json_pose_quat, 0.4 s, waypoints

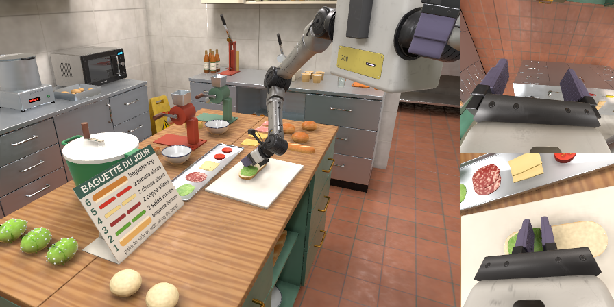R 297 -385 66, 50 -61 -62, -77 -64 0, 17. L 374 503 663, 13 -9 -99, -78 -63 -5, 94. Base. Camera 815 902 732, -30 -86 -41, -94 33 -1
{"right": {"position": [0.297, -0.385, 0.066], "rotation": [0.187, 0.814, -0.383, 0.394], "gripper": 0.017}, "left": {"position": [0.374, 0.503, 0.663], "rotation": [0.011, 0.898, -0.432, 0.079], "gripper": 0.094}, "base": [0.000, 0.000, 0.000]}

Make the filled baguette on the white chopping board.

{"right": {"position": [0.298, -0.385, 0.071], "rotation": [0.188, 0.814, -0.384, 0.394], "gripper": 0.020}}
